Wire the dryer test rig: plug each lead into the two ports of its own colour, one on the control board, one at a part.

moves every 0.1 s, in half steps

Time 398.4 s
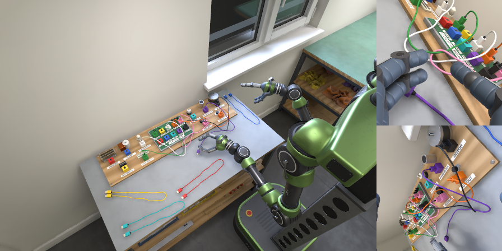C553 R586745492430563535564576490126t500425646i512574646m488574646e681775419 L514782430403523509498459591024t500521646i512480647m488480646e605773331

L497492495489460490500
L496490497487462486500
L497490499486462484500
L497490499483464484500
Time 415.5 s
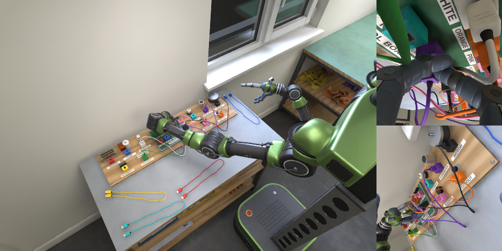C553 R586744492430563535564576490126t500425646i512574646m488574646e682775419 L479785461553584513493489599000t500502641i512505641m488479648e524728393

L504512498497500508500
L507512501488500521500
L511514504482500528500
L512514503481500529500
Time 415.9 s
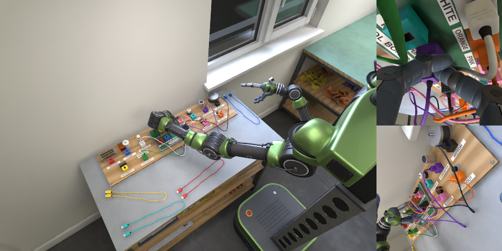C553 R586744492430563535564576490126t500425646i512574646m488574646e682775419 L479785461546589509494493600000t500502641i512505641m488479648e528732393

L512516501485500520500
L506518499494500510500
L503518496501500497500
L502518495507500488500
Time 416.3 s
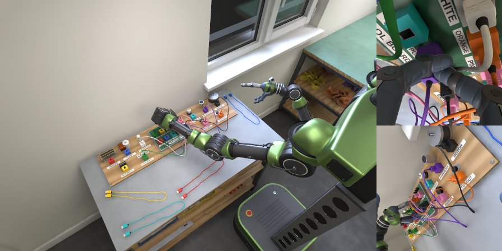C553 R586744492430563535564576490126t500425646i512574646m488574646e682775419 L479786462539592504494498600000t500502641i512505640m488479648e531735394

L501518493509500487500
hold
hold
hold
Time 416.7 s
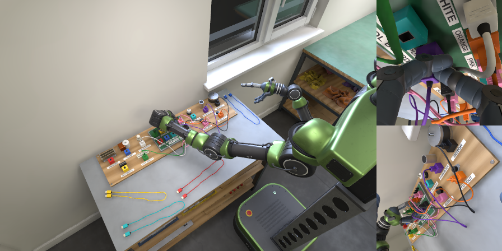C553 R586744492430563535564576490126t500425646i512574646m488574646e682775419 L479786461544589508494494600000t500502641i512505640m488479648e528733393

hold
L503510496
L503504496t500472480i500515490m500537481
L503502496t500482488i500506496m500530487
Lt500502500i500489503m500514495
Lt500517504i500477506m500502498
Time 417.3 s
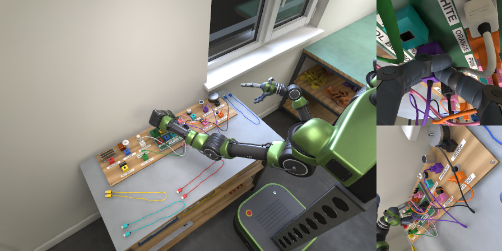C553 R586744492430563535564576490126t500425646i512574646m488574646e682775419 L479786461544589508494495600000t500503641i512503641m488480648e529733393

Lt500519504i500477505m500500498
Lt500520504i500481505
L504504498t500514502i500481505
Lt500510501i500480506
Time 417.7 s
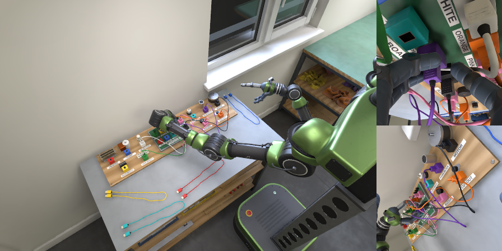C553 R586744492430563535564576490126t500425646i512574646m488574646e682775419 L479785461544590508494494600020t500523645i512493641m488478647e529734393

Li500478507m500502499
L505504497t500504501i500478507m500503499
L506504499t500502501i500483505
L504502498t500500501i500492502
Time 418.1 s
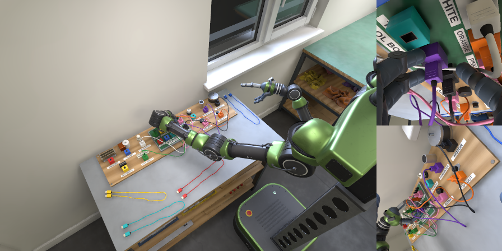C553 R586744492430563535564576490126t500425646i512574646m488574646e682775419 L479786461544589508494494600032t500527646i512476647m488479646e529734393

L503502496t500498500
L504500494t500498500i500496501m500502500
Lt500497500
L506498493t500497500i500497501
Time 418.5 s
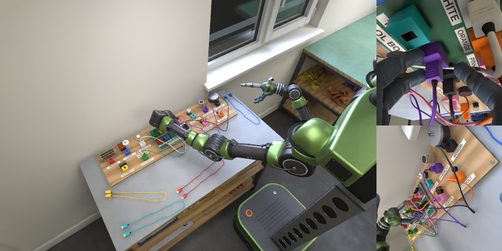C553 R586744492431563535564576490126t500425646i512574646m488574646e682775419 L479785461544589508494494600029t500525646i512476648m488480646e529735393

L506496493t500497500i500498501m500500501
L506494493i500499500
L506494493t500498499i500501500m500499500
hold
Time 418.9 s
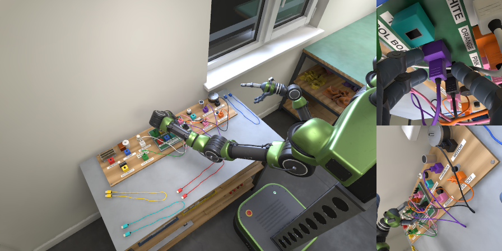C553 R586744492431563535564576490126t500425646i512574646m488574646e682775419 L480785460544589508494494600027t500522646i512475648m488480647e530736392

Li500503499
Li500504499
hold
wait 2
L501490497
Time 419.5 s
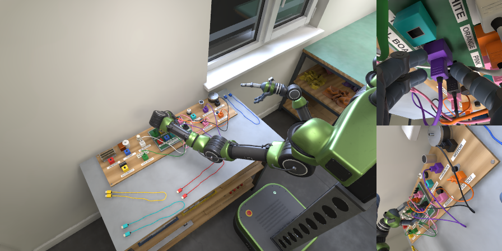C553 R586744492431563535564576490126t500425646i512574646m488574646e682775419 L480785459544589508494494600024t500521645i512479647m488480646e530736392

L499482498t500501500
L494466496
L489456496
L488450494499500512500
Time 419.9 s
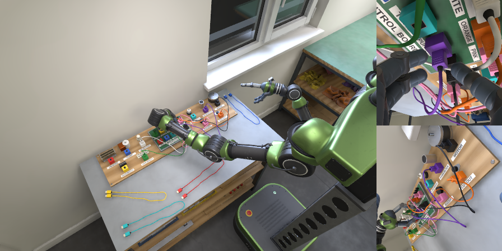C553 R586744492431563535564576490126t500425646i512574646m488574646e682775419 L478780459544590508494494600025t500521645i512479647m488480646e529735392

L490448487496500524500
L487444464490500540500
L483440435487500553500
L476446407484500556500
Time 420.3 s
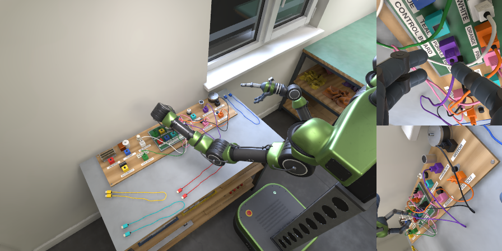C553 R586745492431563535564576490126t500425646i512574646m488574646e682775419 L475771452521598503495498600025t500522645i512479647m488480646e533741390

L472460389485500553500
L471476379485498547500
L472488376486498544500
L473496373485496543500
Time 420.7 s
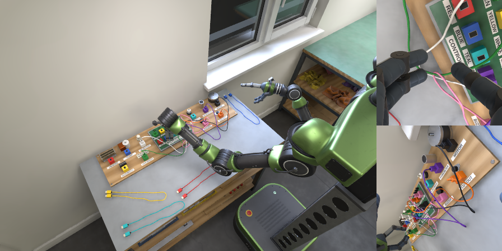C553 R586744492431563535564576490126t500425646i512574646m488574646e682775419 L469767432493600495493504600025t500522645i512479647m488480646e540751382

L474500375485496543500
L476502374485496543500
L476504374486498544500
L477504372485498543500
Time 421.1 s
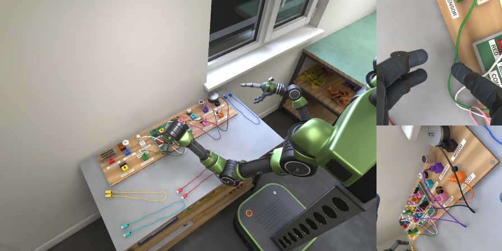C553 R586744492430563535564576490126t500425646i512574646m488574646e682775419 L464767410468594487490510599025t500522645i512479647m488480646e548760373

L477506372487498542500
L480506373486498540500
L480508373486498540500
L480508373484496541500
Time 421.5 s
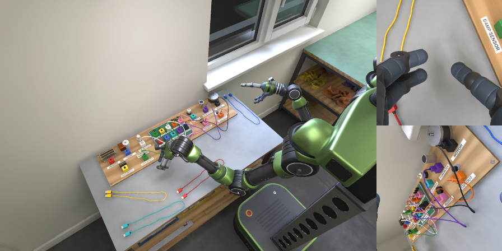C553 R586744492430563535564576490126t500425646i512574646m488574646e682775419 L459769389448583480486515598025t500522645i512479647m488480646e558767363

L480508373484496541500
L481506372484496541500
L481506372484496541500
L481506372484494541500
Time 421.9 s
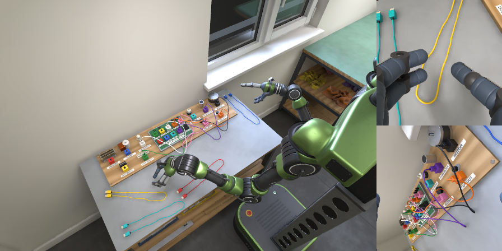C553 R586744492430563535564576490126t500425646i512574646m488574646e682775419 L455770367430566472479519596025t500522645i512479647m488480646e570772355

L481504376484494541500
L485504390484494536500
L490502408485494529500
L495502429488496521500
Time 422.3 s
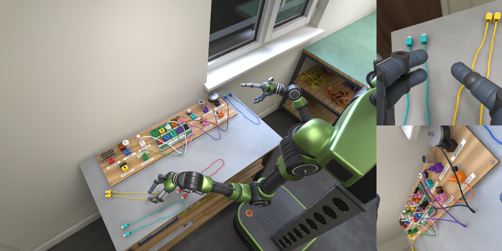C553 R586744492430563535564576490126t500425646i512574646m488574646e682775419 L452770348420548464472523593025t500522645i512479647m488480646e579774352

L498500448492496515500
L501500469
hold
hold
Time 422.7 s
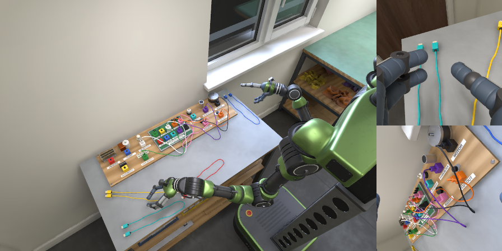C553 R586744492431563535564576490126t500425646i512574646m488574646e682775419 L451770343418543462470524592025t500522645i512479647m488480646e582775351

hold
L502498499 B500501500
B500508500
B501521499
L498502496500500500500 B501536498
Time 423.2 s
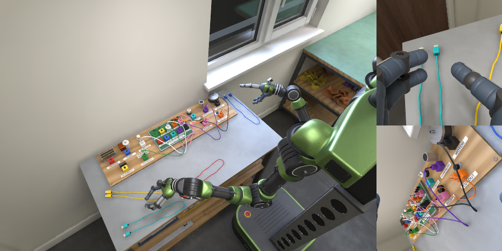C553 R583745490430562535563577490126t500425646i512574646m488574646e678775417 L448769341418543462470524592025t500522645i512479647m488480646e579775349

B501548498
B501555498
B502556498
B502552498
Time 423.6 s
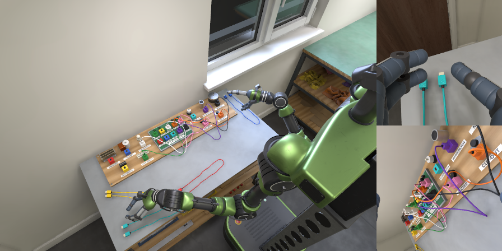C553 R562744476431563536564576490126t500425646i512574646m488574646e660775405 L426771329418543462470524592025t500522645i512479647m488480646e560775337

B501542498
B501530499
L508492503 B501515500
hold
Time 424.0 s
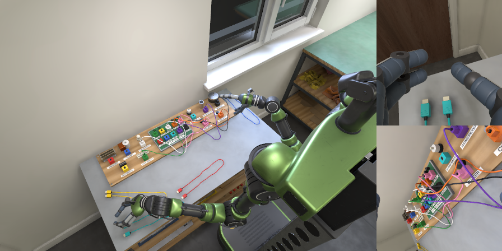C553 R553744471431563536564576490126t500425646i512574646m488574646e649775397 L417771324418543463471524593025t500522645i512479647m488480646e549775330

hold
hold
hold
hold
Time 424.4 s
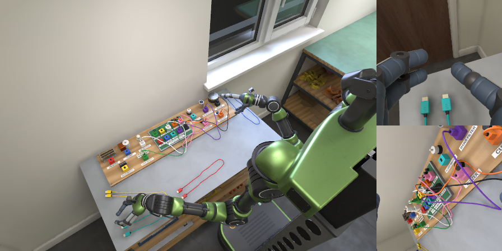C553 R555745472431563536564576490126t500425646i512574646m488574646e649775398 L418770324418543463471524592025t500522645i512479647m488480646e549775331

hold
hold
hold
L507524501500506500500
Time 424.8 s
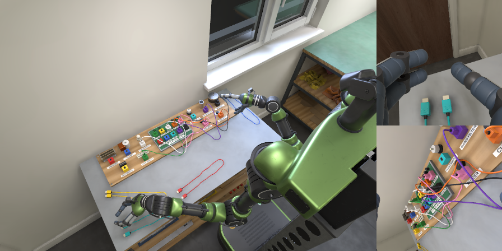C553 R554744471431563536564576490126t500425646i512574646m488574646e649775397 L418770324418543463471524592025t500522645i512479647m488480646e549775330

L510552502500512500500
L512576501500518500500
L510580502501520502500
L512582501501520502500
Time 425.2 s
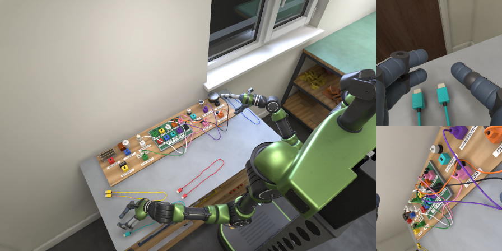C553 R554744471431563536564576490126t500425646i512574646m488574646e649775397 L419783325415543471480524595025t500522645i512479647m488480646e553775330

L512580501501518502500
L510568502500514500500
L505554502
L503536501
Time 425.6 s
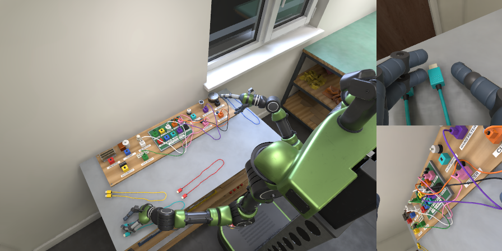C553 R554744471431563536564576490126t500425646i512574646m488574646e649775397 L420794325412543478487524596025t500522645i512479647m488480646e556775330

L502524499
L503514496
L503508496
L504506494
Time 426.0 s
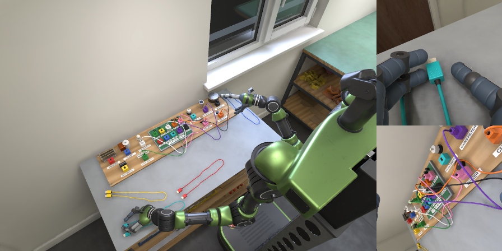C553 R554744471431563536564576490126t500425646i512574646m488574646e649775397 L420796325412542478487524596024t500522645i512479647m488480646e557775330

L505504491
hold
Lm500499501
hold
Lt500496500i500505499m500502501
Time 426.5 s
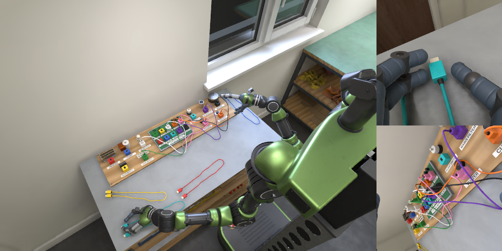C553 R554745471431563536564576490126t500425646i512574646m488574646e649775397 L420796324412543477487525596024t500522645i512479647m488481646e557775330

Li500506499m500504500
Lt500496500i500506500m500505500
Lt500495500i500505500m500505500
Li500505500m500505500
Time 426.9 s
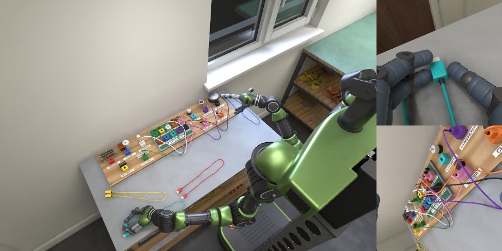C553 R554744471431563536564576490126t500425646i512574646m488574646e649775397 L420796324412543477487525596014t500517645i512485647m488485647e557775330

Lt500495500i500505500m500505500
Lt500501500i500505500m500501500
Lt500501500i500505500
Li500505500
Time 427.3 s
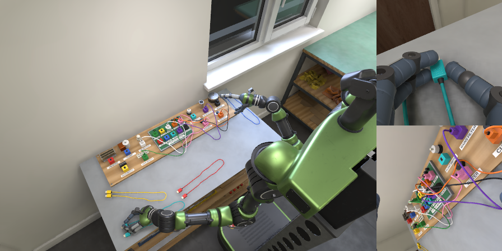C553 R554744471431563536564576490126t500425646i512574646m488574646e649775397 L420796324412543477487525596010t500516646i512491647m488486647e557775330

Lt500499500i500501500m500502499
Lt500484493i500510495m500513495
Lt500471483i500520488m500525488
Lt500464475i500527482m500533481
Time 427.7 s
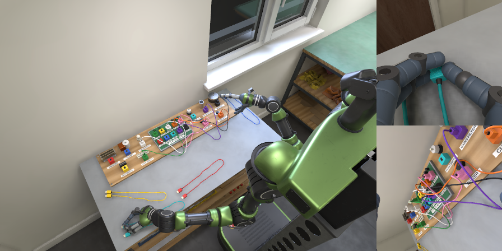C553 R554744471431563536564576490126t500425646i512574646m488574646e649775397 L420796324412543477487525596000t500510643i512500643m488485647e557775330

Lt500470479i500520487m500535480
Lt500473483i500516490m500537479
Lt500474484m500537478
hold
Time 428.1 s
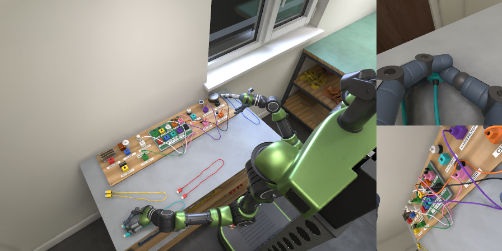C553 R554744471431563536564576490126t500425646i512574646m488574646e649775397 L420796324412543477487525596000t500507641i512505640m488485647e557775330

hold
L504484498505500496500
L505460502509498491500
L509426514514498482500
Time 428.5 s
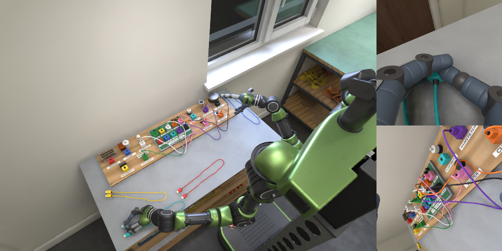C553 R554745471431563536564576490126t500425646i512574646m488574646e649775397 L421795324413545478487523597000t500507641i512505640m488485647e556775330

L516402530517500474500t500479489i500511493m500534481
L526396556517502465500t500484493i500507496m500531484
L535402579515502462500t500489496i500503498m500526487
L539414597512502461500t500487494i500504497m500527486
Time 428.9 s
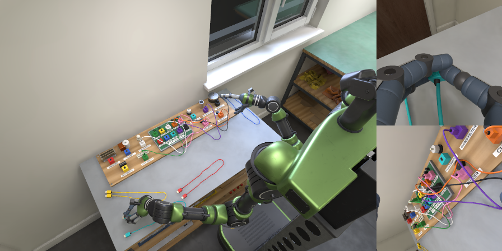C553 R554744471431563536564576490126t500425646i512574646m488574646e649775397 L424779333423561483491516598000t500509642i512504641m488485647e549775330

L541424606513502463500t500482491i500508495m500529484
L542434613513500463500t500478488i500511493m500532482
L544440616514500465500t500475486i500513492m500534480
L546446620515500466500t500472483i500515490m500537477
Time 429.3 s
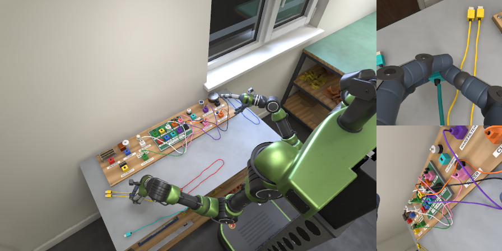C553 R554744471431563536564576490126t500425646i512574646m488574646e649775397 L431768351438577489495510599000t500509642i512505640m488485647e537772333

L547452619513500467500t500473483
L548458621512500470500t500476486i500512492m500536478
L549464623512500470500t500473483i500514490m500538476
L550468625510502471500t500477487i500512493m500536479
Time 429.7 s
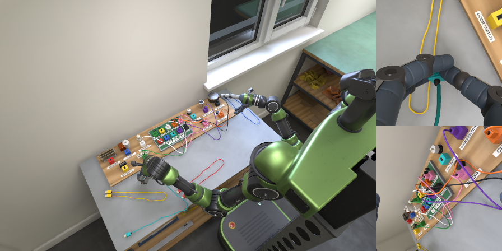C553 R554744471431563536564576490126t500425646i512574646m488574646e649775397 L439761372453588495495504600000t500508642i512506640m488485647e528769340

L549470623510502471500t500481491i500508495m500533482
L549470623510502473500t500487495i500504498m500529485
L549472623510502473500t500492498i500501500m500524488
L550474625510500473500i500500499
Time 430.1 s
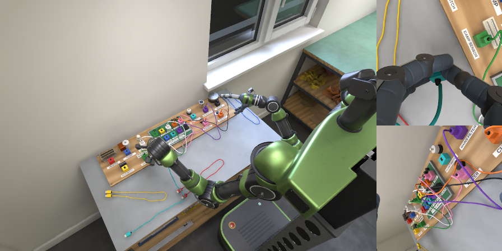C553 R554744471431563536564576490126t500425646i512574646m488574646e649775397 L448756393468595500497499600000t500510644i512505641m488486647e522764350

L550476625510500471500i500501499
L548480625510500471500t500489495m500522489
L546486626511500468500t500487494i500503498m500523488
L543496628511498468500
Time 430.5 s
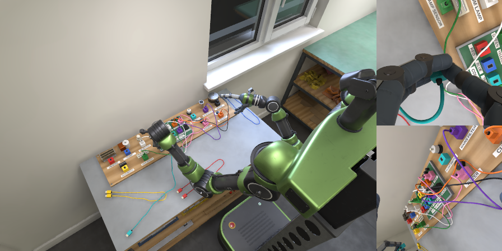C553 R554744471431563536564576490126t500425646i512574646m488574646e649775397 L456753415485599505496494600000t500511644i512504641m488486647e517759360

L538508628512498465500m500524488
L532524624511498462500t500484492i500506497m500527486
L526542616512498459500t500480490i500508495m500529484
L518562598511498457500t500476487i500511493m500532481
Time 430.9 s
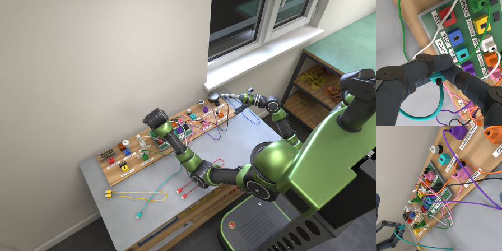C553 R554744471431563536564576490126t500425646i512574646m488574646e649775397 L462757437507599511493490599000t500510644i512505641m488486647e514753369

L510576577513498456500t500473485i500513492m500535479
L504584551512496459500t500471481i500514490m500537476
L502584528510496464500
L501574511507496472500t500471482i500514490m500538476
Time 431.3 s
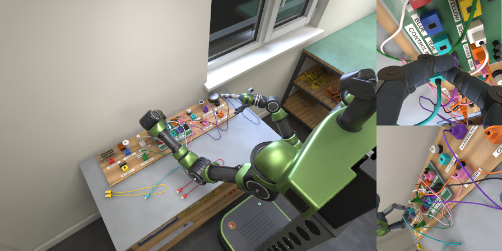C553 R554745471431563536564576490126t500425646i512574646m488574646e649775397 L464770448530594516488487598000t500509643i512507640m488486647e512751371

L502558504506498480500
L506540504503498488500t500476487i500510493m500536478
L511528508t500482491i500506496m500532482
L519516513t500487495i500502499m500528485
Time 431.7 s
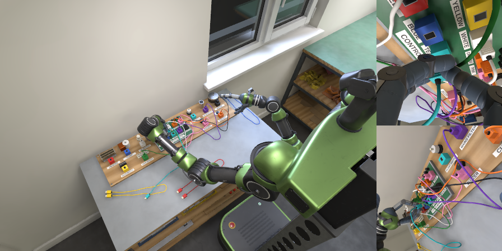C553 R554744471431563536564576490126t500425646i512574646m488574646e649775397 L465778449539590519486486598000t500509643i512507640m488486647e512751370

L523508516t500486493i500499501m500518493
L523502516
L518500516
L515500513
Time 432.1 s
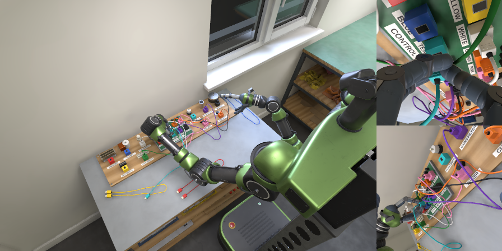C553 R554744471431563536564576490126t500425646i512574646m488574646e649775397 L468780452539590519485486598000t500509643i512505641m488485648e514752370

L511498508
L506498504
hold
hold
